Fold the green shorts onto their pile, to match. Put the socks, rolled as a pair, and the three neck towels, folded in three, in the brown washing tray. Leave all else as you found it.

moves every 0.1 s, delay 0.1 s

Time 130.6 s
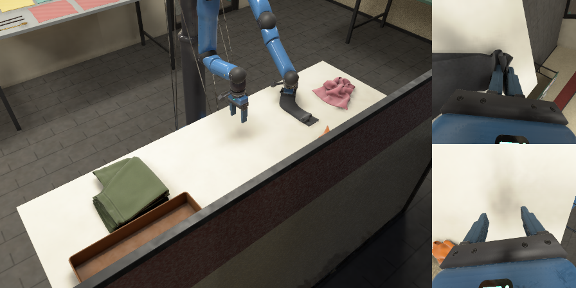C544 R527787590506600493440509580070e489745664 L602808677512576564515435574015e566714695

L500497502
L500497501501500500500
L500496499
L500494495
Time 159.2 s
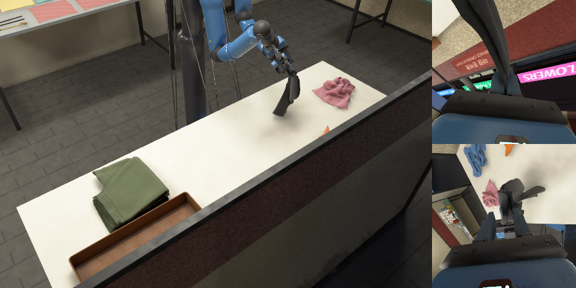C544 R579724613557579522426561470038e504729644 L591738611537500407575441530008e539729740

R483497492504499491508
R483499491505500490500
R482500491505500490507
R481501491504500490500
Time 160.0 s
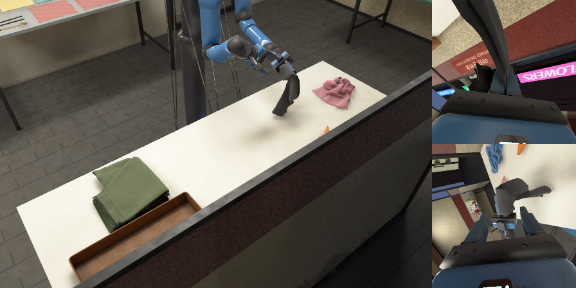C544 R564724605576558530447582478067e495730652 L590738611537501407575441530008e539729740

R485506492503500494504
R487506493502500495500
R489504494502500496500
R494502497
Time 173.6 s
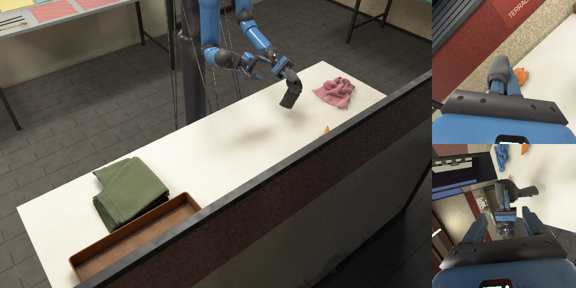C544 R556727601582547533457588483075e494730654 L591747609536508407444582485008e541728737

L502533497525506457500
L502533498526508457500
L502532500525509458500
L502529500524510461500
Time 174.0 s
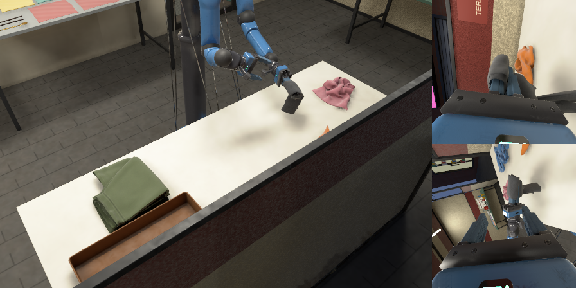C544 R556727601582547533457588483075e494730654 L592762608536519409506597522008e542727732

L501526501521510465500
L501522501518509470500
L500517501514508476500
L500512502511506483500
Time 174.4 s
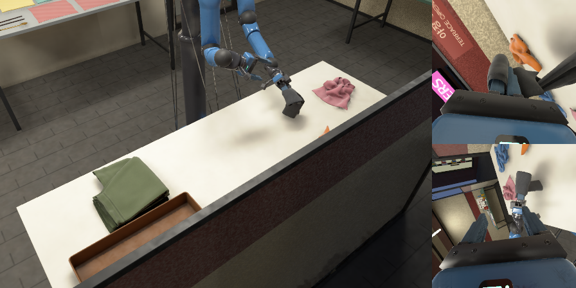C544 R556727601582547533457588483075e494730654 L592773608536528411558569544008e544726729

L500507501506503491500
L501502500502501497500
hold
hold
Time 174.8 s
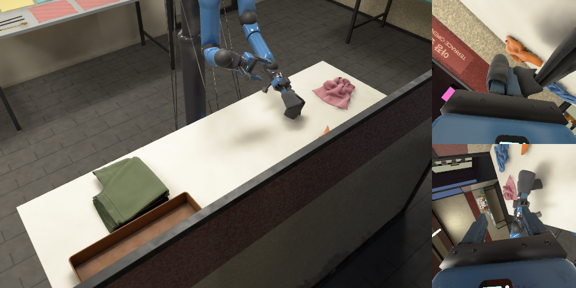C544 R556727601582547533457588483075e494730654 L592777608535531412570553547008e544725727

hold
hold
hold
hold
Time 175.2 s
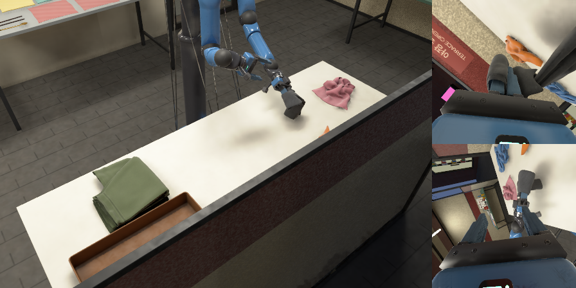C544 R556727601582547533457588483075e494730654 L592777608535531412570553547008e544725728

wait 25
L500500501500500499500
L500499501501501497500
L500497500503503492500
L500495499505505486500
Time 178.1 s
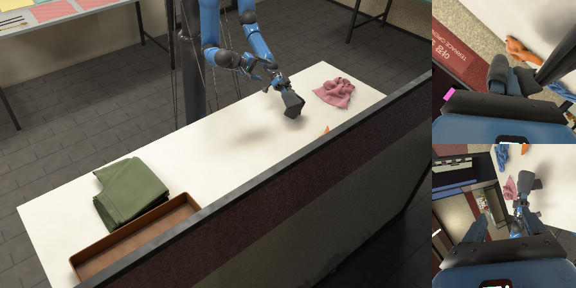C544 R556727601582547533457588483075e494730654 L592776608535531412573551547008e544725728

L500494500507507479500
L501491500508509473500
L501489499510510467500
L501488500512511461500
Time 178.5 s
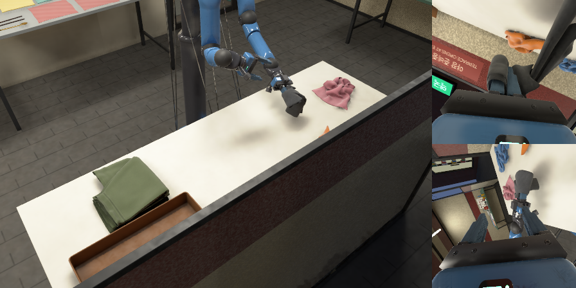C544 R556727601582547533457588483075e494730654 L592773608536528411590517541008e544726729

L500486500514512457500
L500484500515512454500
L501483500516512451500
L501483500516512449500
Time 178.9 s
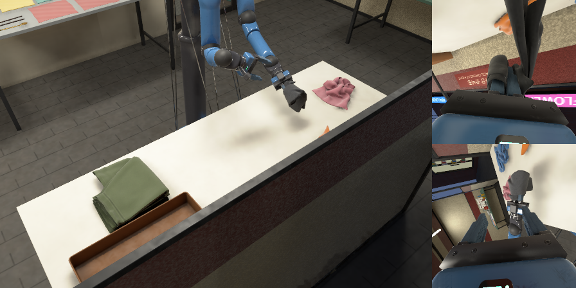C544 R556727601582547533457588483075e494730654 L592767608536523410583449520008e543726730

L501483500516511449500
L500483501516510449500
L500483502516509450500
L500483502515508453500
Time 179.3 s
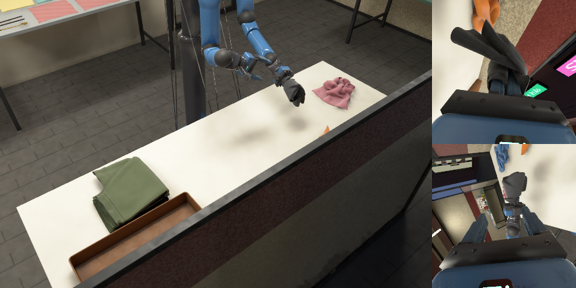C544 R556727601582547533457588483075e494730654 L592760608537517409523403491008e542727732

L500484501514507457500
L500486501512506461500
L500488501511505466500
L500490502509503472500
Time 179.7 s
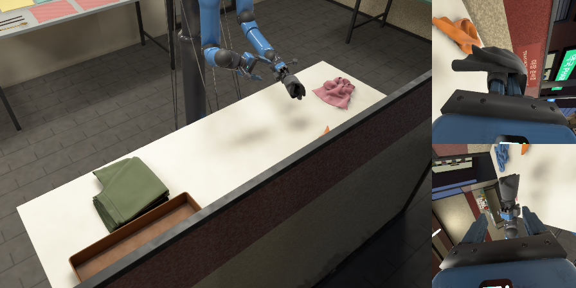C544 R556727601582547533457588483075e494730654 L592754608537512408460413472008e542727734

L500491501507502479500
L499494501504502486500
L500497500502501493500
L500499500
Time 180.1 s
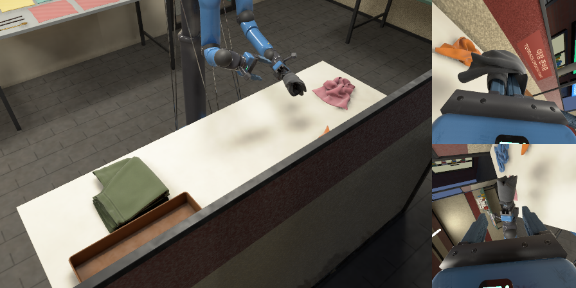C544 R556727601582547533457588483075e494730654 L592751609537510408437430467008e541728735

L500499500
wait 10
L500499500500500501500
L500499500499500503500
L500499500498500505500
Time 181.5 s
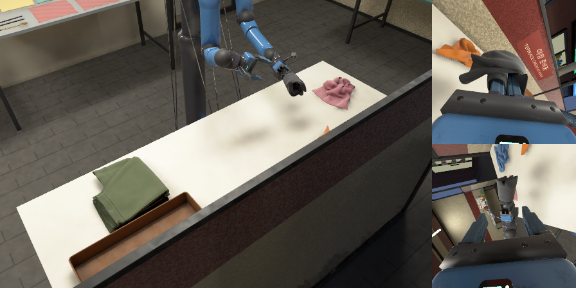C544 R556727601582547533457588483075e494730654 L592751609537510408437430467008e541728735

L500499501496499508500
L500499501495499512500
L499499500494498514500
L499499500493498516500
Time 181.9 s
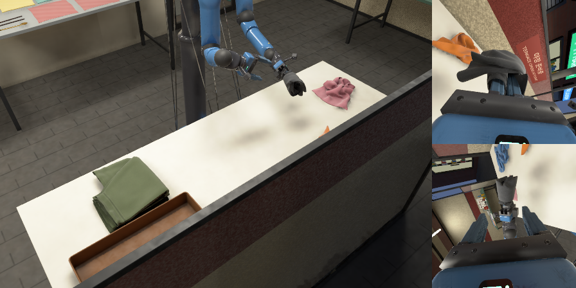C544 R556727601582547533457588483075e494730654 L592750609537510408447421470008e541728735

L499498500492498520500
L500499501490498522500
L500499501490498525500
L500498501489497527500
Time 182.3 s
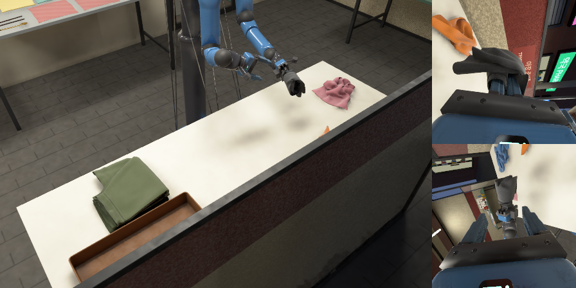C544 R556727601582547533457588483075e494730654 L592750609537509408473406480008e541728736

L499497500488497530500
L499498500486497532500
L500498501485497534500
L500498501485497536500
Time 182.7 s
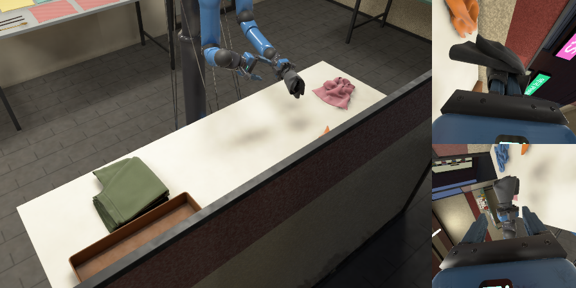C544 R556727601582547533457588483075e494730654 L592749609537509408518402498008e541728736

L500497501484496538500
L499497501483496540500
L499497501482497542500
L499497500482497543500
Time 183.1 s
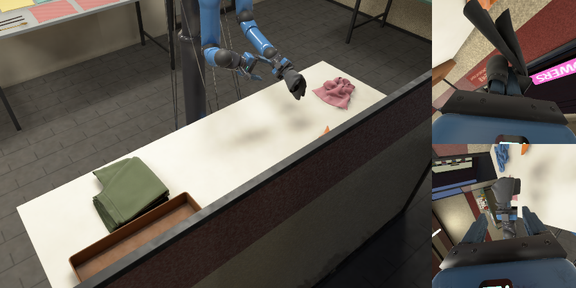C544 R556727601582547533457588483075e494730654 L592748609537508408568430521008e541728736

L499497500482496545500
L499497501481496546500
L499498501480496547500
L500497501479496549500
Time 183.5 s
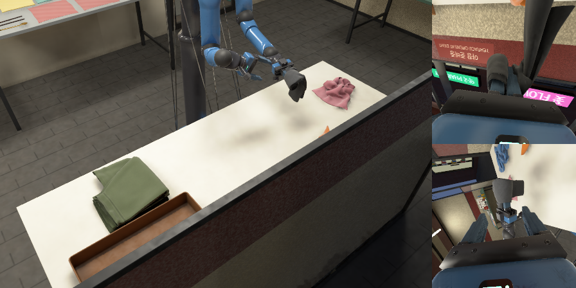C544 R556727601582547533457588483075e494730654 L592747609537507407593497537008e541728737

L499496501479496550500
L499496501479497550500
L499496501478497551500
L499496501478497552500
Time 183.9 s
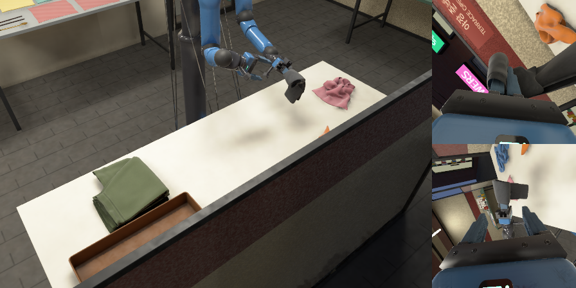C544 R556727601582547533457588483075e494730654 L592746610537506407563571530008e540728737

L499497501478497552500
L499497501478497552500
L499496500478497552500
L500496501478497552500
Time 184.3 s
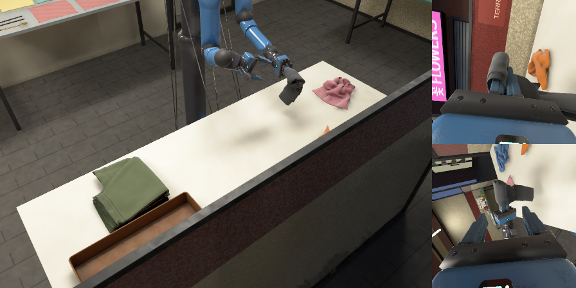C544 R556727601582547533457588483075e494730654 L591744610537505407489599501008e540728738

L500496501478498552500
L499496501478498552500
L499496501478498551500
L499497501479498550500
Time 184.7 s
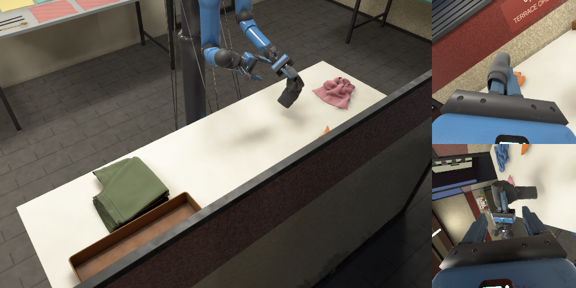C544 R556727601582547533457588483075e494730654 L591743611537504407423557472008e540728738

L500497501479498549500
L500497501480498548500
L499497501480499547500
L499497501481499546500
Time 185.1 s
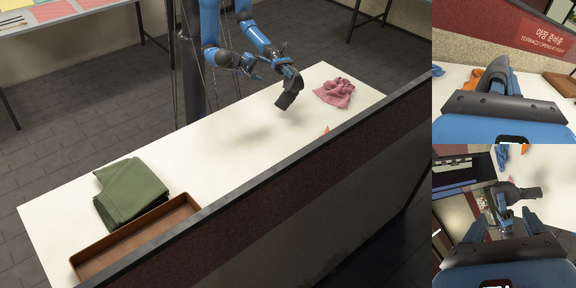C544 R556727601582547533457588483075e494730654 L591742611538503407410479463008e540729739

L500497502481499545500
L499497501482499543500
L499497501483499541500
L500497501484499539500
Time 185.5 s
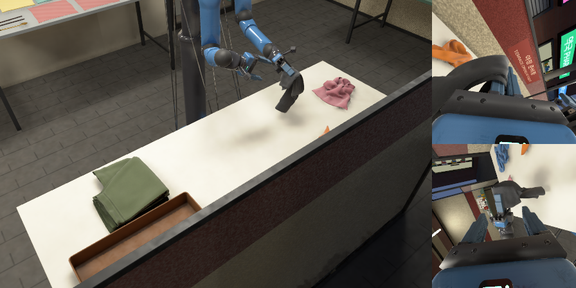C544 R556727601582547533457588483075e494730654 L591740611537502407447418477008e539729740

L500498501484500537500
L500498501485500535500
L499498501486500533500
L499498500487500531500
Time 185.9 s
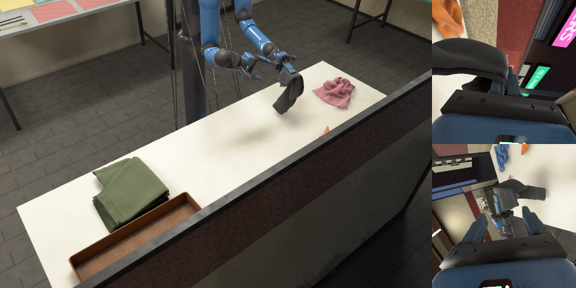C544 R556727601582547533457588483075e494730654 L591739612537501407502400500008e539729740

L499498500488500528500
L500498500490500526500
L500498501491500524500
L500498501491500521500
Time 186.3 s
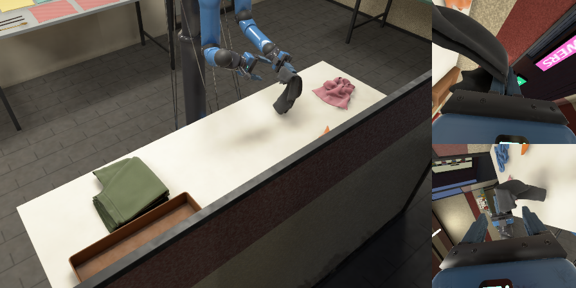C544 R556727601582547533457588483075e494730654 L591739612537500407544412517008e539729740

L499498501492500518500
L500499500494500516500
L500499500495500513500
L500499500496500510500
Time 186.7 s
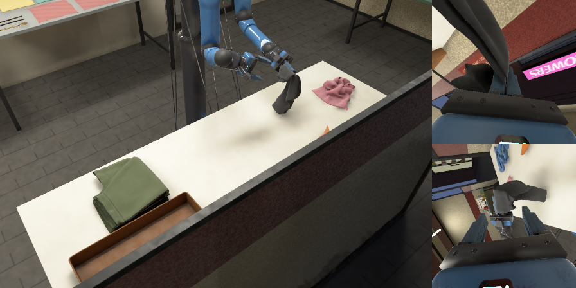C544 R556727601582547533457588483075e494730654 L590738612537500407567431527008e539729740

L500499500497500507500
L499499500498500505500
hold
L500500501
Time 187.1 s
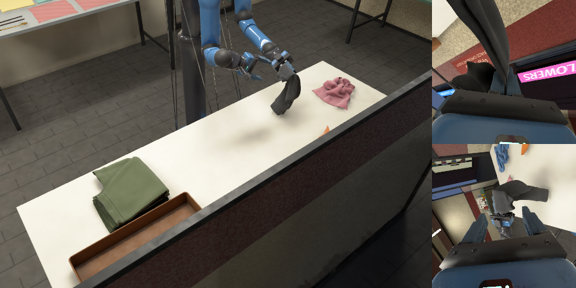C544 R556727601582547533457588483075e494730654 L590738612537500407575441530008e539729740

hold
L500500500
hold
hold
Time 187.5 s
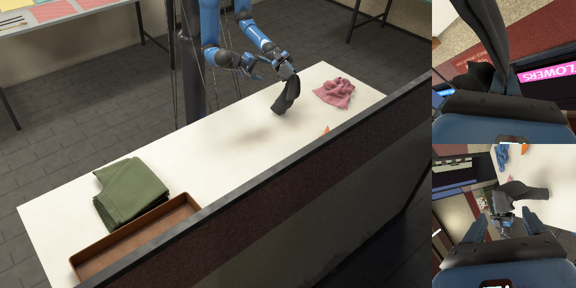C544 R556727601582547533457588483075e494730654 L590738612537500407575441530008e539729741

hold
L503501501
L516510505502497501500
L536524513505493502500
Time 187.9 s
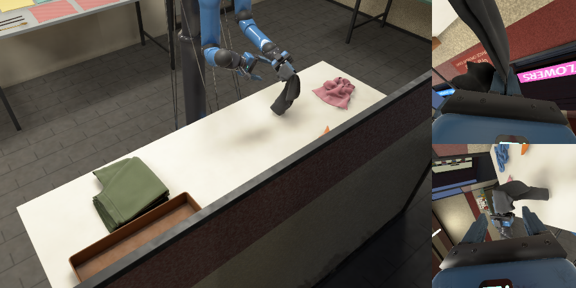C544 R556727601582547533457588483075e494730654 L591738612537500407575441530008e539729740

L555537523507489504500
L566545532509486505500
L566546538509486506500
L555538537507488505500
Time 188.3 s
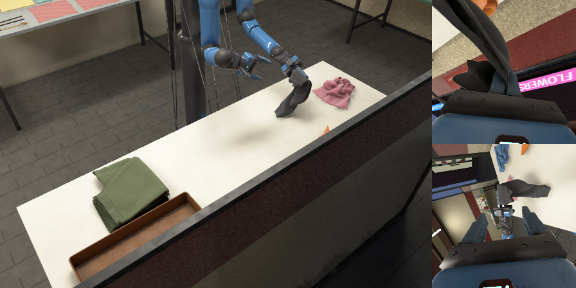C544 R555727601582547533457588483075e494730654 L612753621550511414573441535008e543728739

L536525528505491504500
L517510515
L505502505501498501500
hold
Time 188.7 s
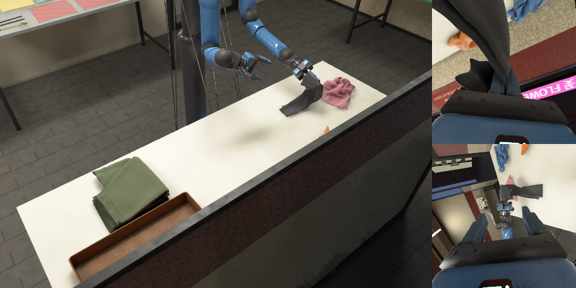C544 R556727601582547533457588483075e494730654 L629765632560520422571442540008e547727738

hold
hold
hold
hold
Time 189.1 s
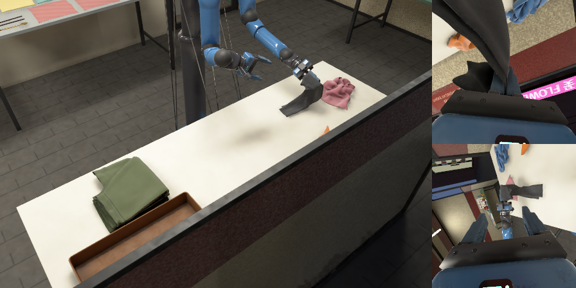C544 R555727601582547533457588483075e494730654 L629765633560521423571442540008e547727738

hold
hold
hold
hold
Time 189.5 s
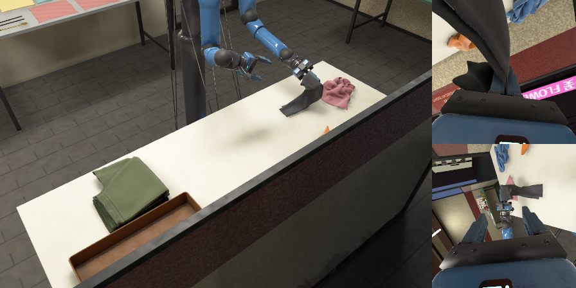C544 R556727601582547533457588483075e494730654 L629765633560521423571443540008e547727738

hold
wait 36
R502507502499499501495
R505515504499499502488
R507519506499498502500
